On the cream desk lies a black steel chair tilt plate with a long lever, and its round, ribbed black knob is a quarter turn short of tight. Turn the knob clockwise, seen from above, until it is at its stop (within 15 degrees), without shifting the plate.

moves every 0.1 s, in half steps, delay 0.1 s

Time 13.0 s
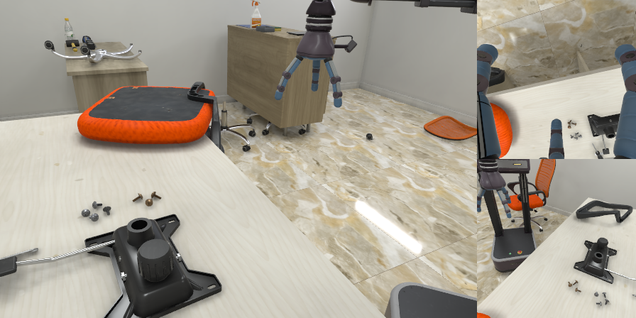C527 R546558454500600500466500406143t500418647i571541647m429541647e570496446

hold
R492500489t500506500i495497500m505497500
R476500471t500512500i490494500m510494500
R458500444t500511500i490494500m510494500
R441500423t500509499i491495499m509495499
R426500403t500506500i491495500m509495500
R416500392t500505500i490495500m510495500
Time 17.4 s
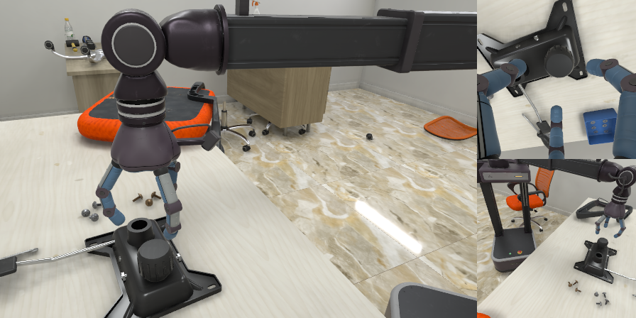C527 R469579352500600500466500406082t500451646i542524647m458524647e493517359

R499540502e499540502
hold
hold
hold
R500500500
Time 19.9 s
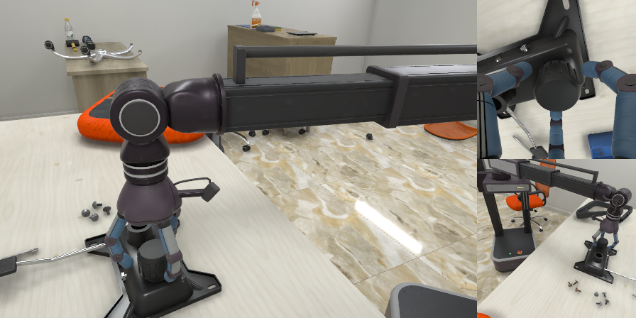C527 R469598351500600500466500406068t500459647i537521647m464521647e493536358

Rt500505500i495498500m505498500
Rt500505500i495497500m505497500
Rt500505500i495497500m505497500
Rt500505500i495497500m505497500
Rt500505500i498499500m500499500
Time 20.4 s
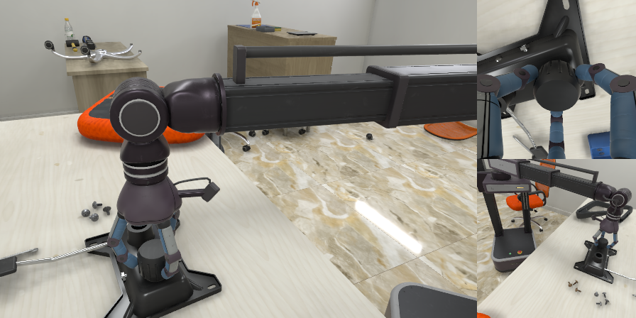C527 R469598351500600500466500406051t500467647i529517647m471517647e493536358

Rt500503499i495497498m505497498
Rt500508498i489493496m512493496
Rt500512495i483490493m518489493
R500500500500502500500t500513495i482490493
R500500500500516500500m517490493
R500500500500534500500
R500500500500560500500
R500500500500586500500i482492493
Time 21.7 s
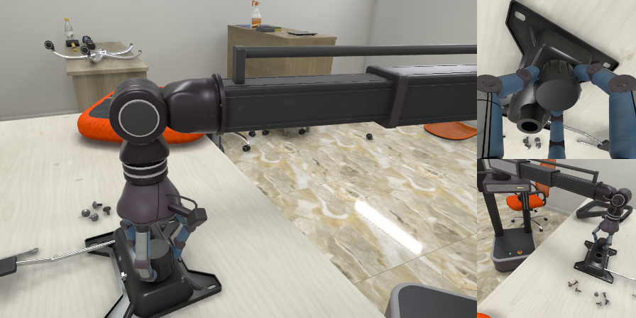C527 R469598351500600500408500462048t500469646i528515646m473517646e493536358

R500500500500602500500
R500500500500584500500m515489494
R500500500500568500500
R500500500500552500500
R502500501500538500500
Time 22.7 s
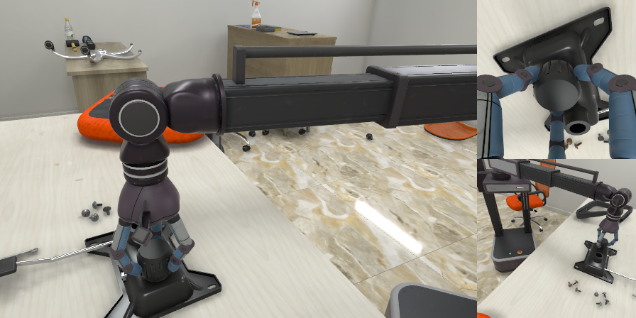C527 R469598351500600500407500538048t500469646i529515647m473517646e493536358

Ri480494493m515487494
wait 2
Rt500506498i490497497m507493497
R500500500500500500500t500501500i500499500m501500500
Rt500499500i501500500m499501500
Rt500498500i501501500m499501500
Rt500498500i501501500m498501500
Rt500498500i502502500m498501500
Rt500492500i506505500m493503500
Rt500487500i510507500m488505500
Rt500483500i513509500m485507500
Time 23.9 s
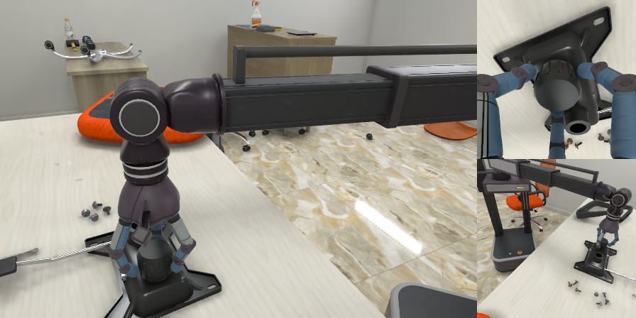C527 R469598351500600500407500538067t500459647i536520647m465521647e493536358

Rt500486500i512508500m487507500
Rt500491500
R499494502
R499482502e502482501
R499462502e502464501
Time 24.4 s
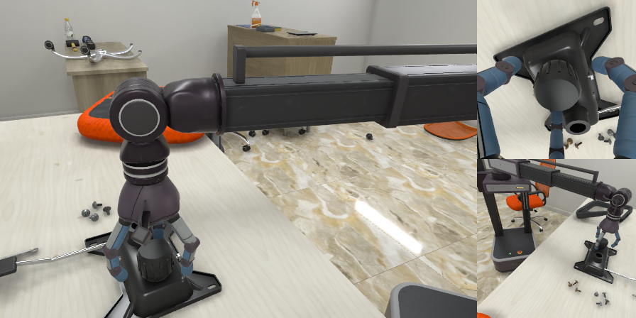C527 R469598351500600500407500538095t500445647i548528647m453528647e493536358

R500444500e502450501
R500428500m499500500e502440501
R500426500e502438501
R500422500e502438501
R500424500e502438501
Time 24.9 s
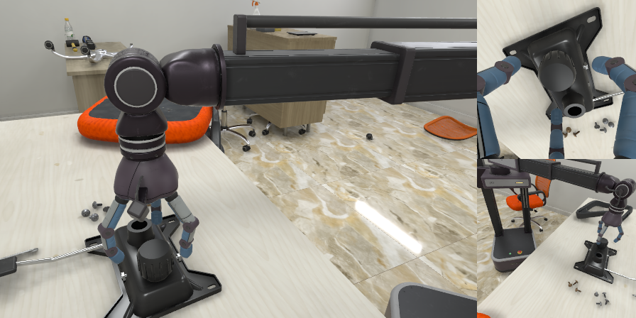C527 R469588351500600500407500538096t500444647i548528647m452528647e493527358

R500424500e502438501
R500424500e502438501
R500428500e502438501
R500438500e502438501
R500454500e502454501
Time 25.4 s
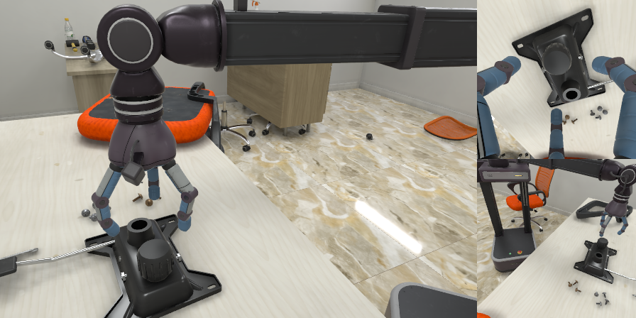C527 R468575351500600500407500538096t500444647i548528647m452528647e493515358

hold
hold
hold
hold
hold
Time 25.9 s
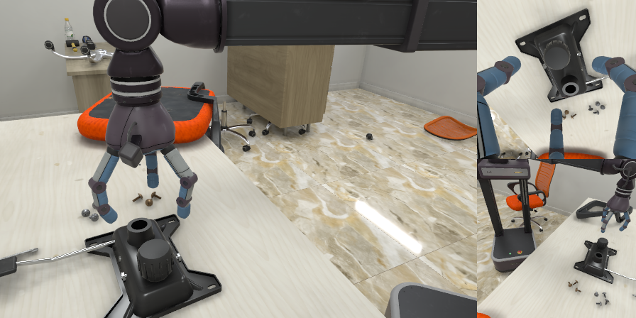C527 R468571351500600500407500538096t500444647i548528647m452528647e493509358

hold
hold
hold
hold
hold
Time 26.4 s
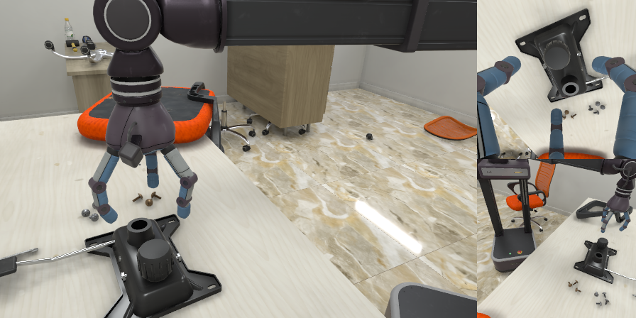C527 R468571351500600500407500538096t500444647i548528647m452528647e493509358

done
